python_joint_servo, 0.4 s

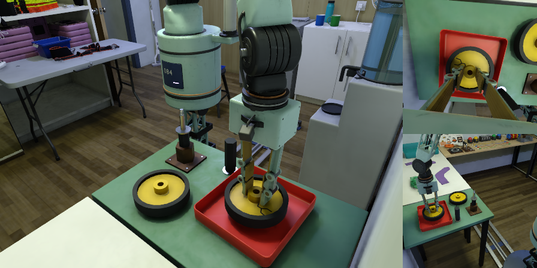R joints -53 55 97 0 28 -122, 521 650 81, -1 -1 -100, -9 -100 1, 39. Torso joints 256. Camera 979 869 553, -65 -55 -53, -62 78 -5
arm.servo_j([-0.923, 0.965, 1.699, 0.002, 0.485, -2.134])
arm.gripper.move(0.039)
torso.move(0.256)

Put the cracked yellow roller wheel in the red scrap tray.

arm.servo_j([-0.923, 0.988, 1.699, 0.001, 0.456, -2.133])
arm.gripper.move(0.000)
